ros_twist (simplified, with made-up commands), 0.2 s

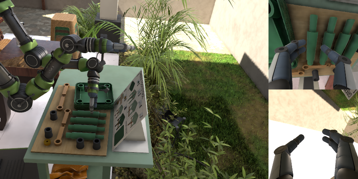R 700 -190 486, 93 31 -20, -36 84 -40, 49, tips 0 -34 146, 12 33 147, -12 33 147. L 560 -83 71, -1 -10 -99, -16 -98 11, 41, tips 0 30 145, 12 -29 147, -12 -29 147. Base. Camera 512 -1179 950, 20 81 -56, 98 -17 10

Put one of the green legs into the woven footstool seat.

right_twist: {linear: {x: 0.000, y: 0.000, z: 0.000}, angular: {x: 0.00, y: 0.00, z: 0.00}}
right_gripper: {position: 0.050}
right_thumb: {thumb_x: 0.000, thumb_y: 0.000, thumb_z: 0.000}
right_index: {index_x: 0.000, index_y: 0.000, index_z: 0.000}
right_middle: {middle_x: 0.000, middle_y: 0.000, middle_z: 0.000}
left_twist: {linear: {x: -0.004, y: 0.004, z: -0.083}, angular: {x: 0.00, y: 0.00, z: 0.00}}
left_gripper: {position: 0.042}
left_thumb: {thumb_x: 0.000, thumb_y: 0.000, thumb_z: 0.000}
left_index: {index_x: 0.000, index_y: 0.000, index_z: 0.000}
left_middle: {middle_x: 0.000, middle_y: 0.000, middle_z: 0.000}
cmd_vel: {linear: {x: 0.000, y: 0.000}, angular: {z: 0.00}}
